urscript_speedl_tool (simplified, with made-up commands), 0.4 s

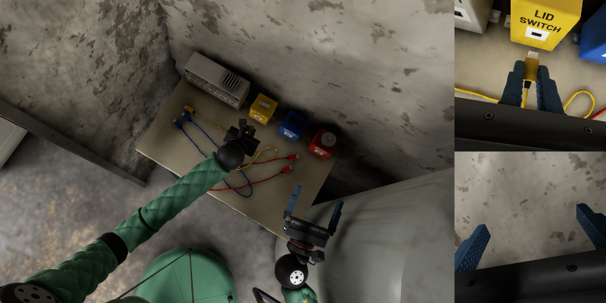R 244 1008 82, 34 -21 92, 93 17 -31, 110. L 85 1318 344, 34 74 58, 87 -1 -50, 17. Base. Camera 1380, 0 98 20, 100 0 0

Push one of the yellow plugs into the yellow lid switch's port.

right: speedl(in_tool([0.000, 0.001, -0.001, 0.00, 0.00, 0.00]), a=5)
right: rq_move(0)
left: speedl(in_tool([-0.004, 0.006, 0.008, -0.03, 0.00, 0.05]), a=5)
left: rq_move(255)
set_base([0.000, 0.000, 0.000])
